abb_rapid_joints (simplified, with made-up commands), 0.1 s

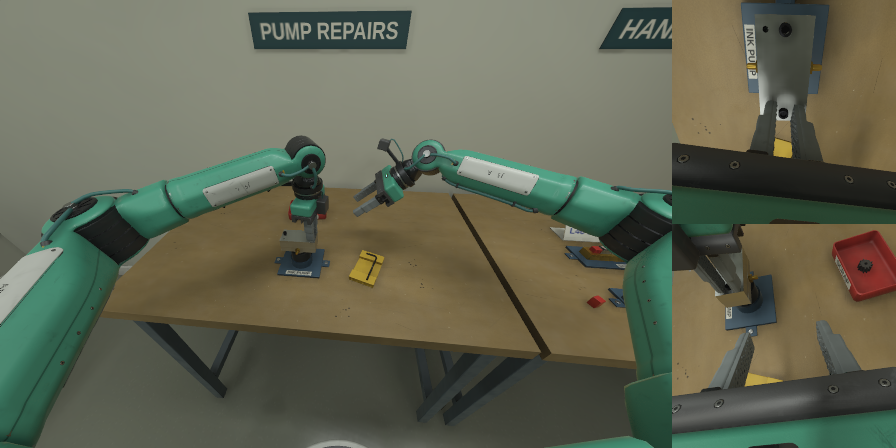R joints 94 48 -90 95 -57 53 -42, 654 -120 985, 14 74 -65, 98 -18 0, 64. L joints 90 18 -80 89 -90 100 141, 598 12 938, 0 0 -100, 94 -34 0, 15. Torso joints 522. Camera 142 -9 1325, 78 -7 -62, -9 -100 0
T_ROB_R: MoveAbsJ [94.2,47.6,-89.7,94.7,-56.9,52.7,-41.9], v10, fine, tool0;
T_ROB_R: g_MoveTo 63.7;
T_ROB_L: MoveAbsJ [89.9,17.6,-80.0,89.0,-90.4,99.7,141.4], v10, fine, tool0;
T_ROB_L: g_MoveTo 15.2;
Set_torso [521.8];

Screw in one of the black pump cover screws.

T_ROB_L: MoveAbsJ [90.0,17.8,-80.0,89.6,-90.6,99.5,129.2], v30, fine, tool0;
T_ROB_L: g_MoveTo 0.2;
